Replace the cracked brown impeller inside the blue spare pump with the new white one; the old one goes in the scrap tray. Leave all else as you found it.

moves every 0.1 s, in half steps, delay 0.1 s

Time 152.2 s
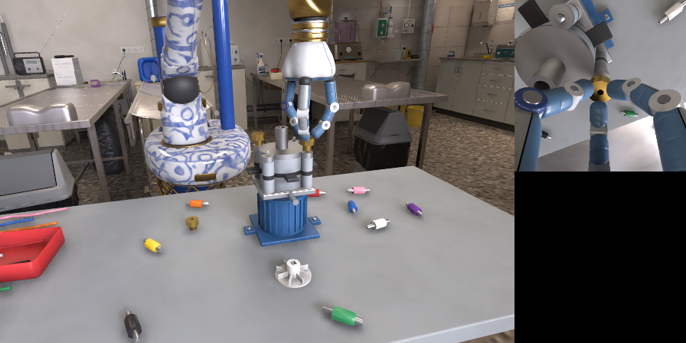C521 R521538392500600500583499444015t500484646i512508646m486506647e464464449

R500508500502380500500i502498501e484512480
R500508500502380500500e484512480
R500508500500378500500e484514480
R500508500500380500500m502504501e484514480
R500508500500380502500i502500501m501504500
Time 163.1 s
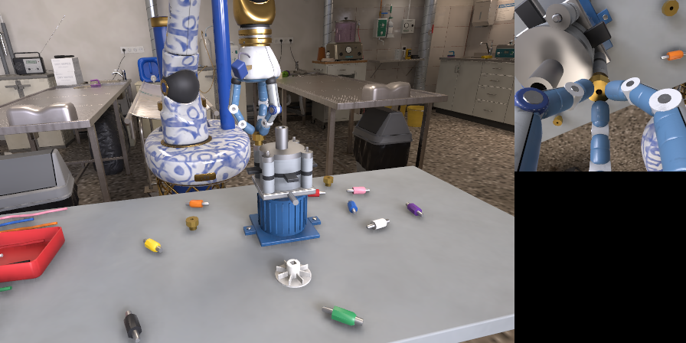C521 R499539406500600500432500573013t500485646i512507645m487508646e462450474

R502510500502404498500i505501504m499501501
R502510500502384498500i506501504
R504510501502382498500i507501504
R504510501502382498500
R504510501502380500500i508501504m500500499
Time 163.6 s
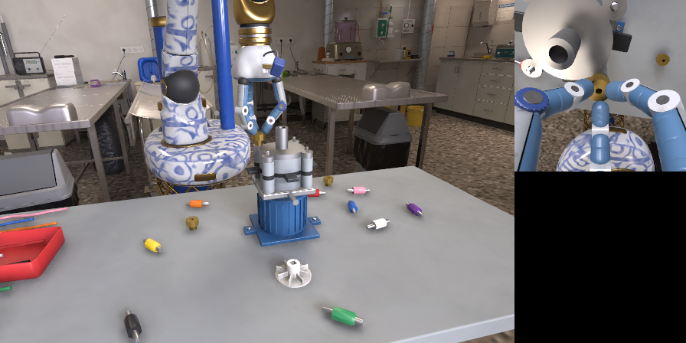C521 R499538406500600499400500501014t500485646i511508646m486508647e461450473

R502510502502380500500
R502510502504378501500i509500504
R502510502504378499500i509500504
R502510502504382499500i510500504
R502510502502380500500e487504485
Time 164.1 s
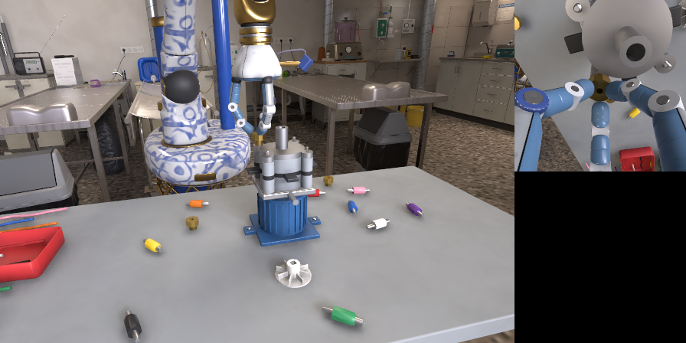C521 R499538406500600499456499410014t500485646i511508646m486508646e458450472

R502510502502380500500i511500504
R500510502504380501500
R500510502502380502500
R502510502502380502500i512500504
R499510504502380502500
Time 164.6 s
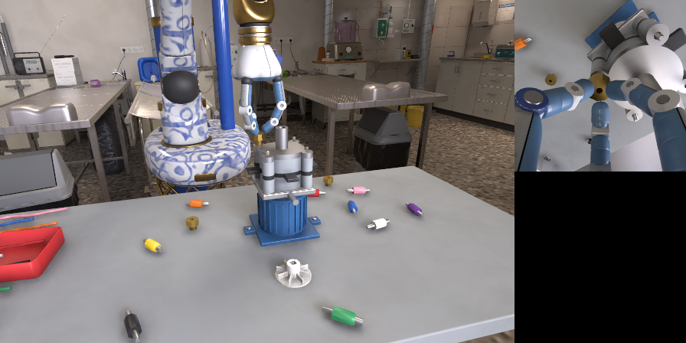C521 R500538406501600499570499429014t500485646i512508646m486508646e454450469

R500510502502380502500i513500505
R500510502502380502500i513501505
R498510502502380502500
R498510502502380502500
R498510502502380500500i513502505
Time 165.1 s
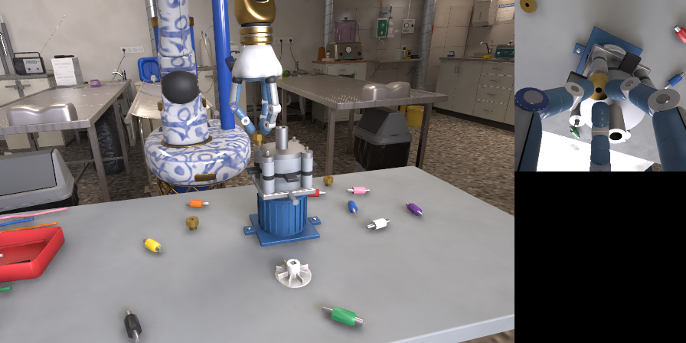C521 R500538406500600500598500522014t500485646i512507646m486508646e452450468

R498510500500382500500i514502505
R498510500500382500500
R498510500500380502500
R498510500500380500500
R496510499500388500500i513503505
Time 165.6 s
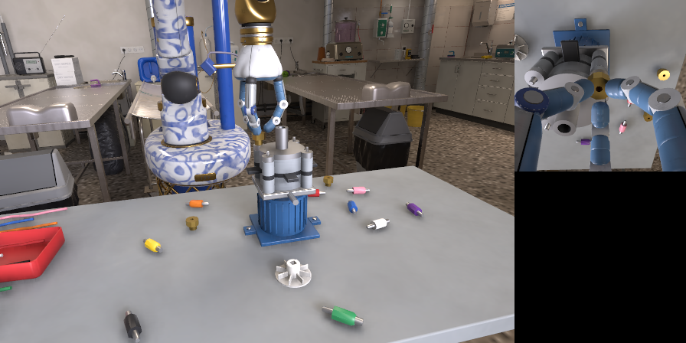C521 R500538407500600500523500597015t500485646i513507646m486508646e449451465

R496510497500428500500
Ri513503505
Ri513504506
hold
hold
R498502498
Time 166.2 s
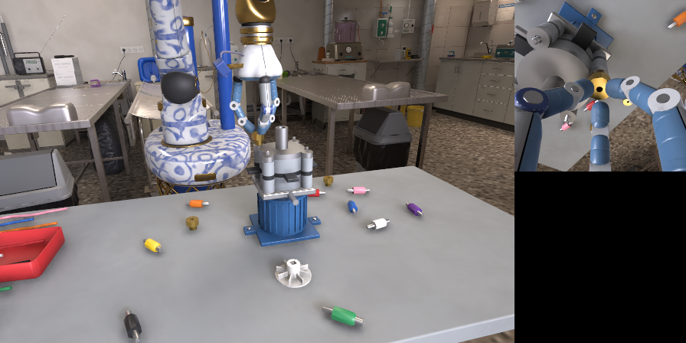C521 R500538407499600500470500595015t500485646i513507646m486508646e447452463

R498494498500508498500
R498494498500548500500
R500494500498594500500i495499497
R502498500498614500500i490498495
R500500500500618500500i490498495
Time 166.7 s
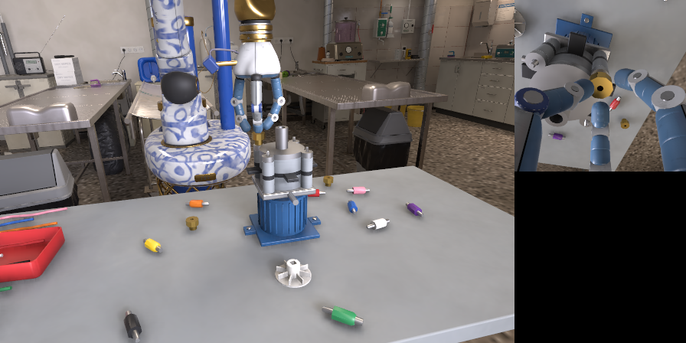C521 R500537406500600500517500599021t500485646i522509650m486508646e448451465

R498500500500618500500i494499498
R500500500500618500500
R500500500500620500500
R500500500500618500500
R500500500500620502500
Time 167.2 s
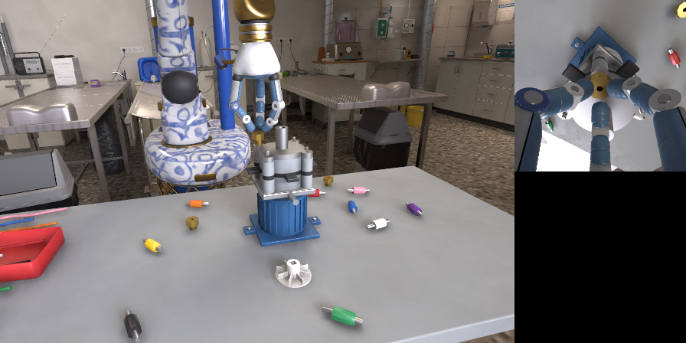C521 R499537406500600500599500516016t500484647i514508647m486508646e452450468

R500498500500618502500
R500500500500618500500
R500500500500618500500
R500500500500618500500
R500500500498618500500
